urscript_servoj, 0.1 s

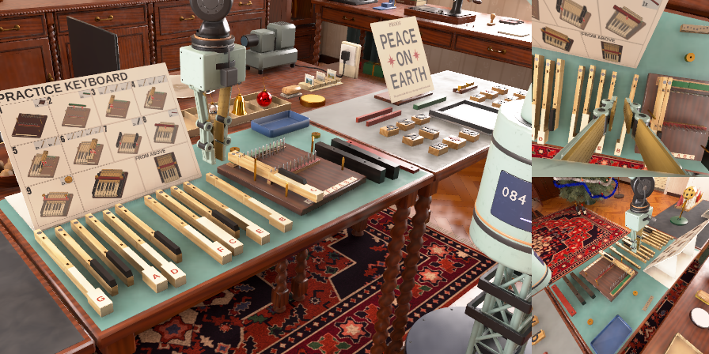R joints 41 44 103 0 33 45, 614 -512 119, 0 0 -100, -100 -6 0, 19. Torso joints 166. Base. Camera 1276 387 624, -60 -66 -45, -75 66 3
servoj([0.7210, 0.7699, 1.8012, 0.0029, 0.5703, 0.7856])
rq_move(228)
set_torso([0.166])
set_base([0.000, 0.000, 0.0000])

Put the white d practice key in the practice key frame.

servoj([0.7212, 0.7671, 1.8054, 0.0026, 0.5668, 0.7858])
set_base([0.031, 0.000, 0.0001])
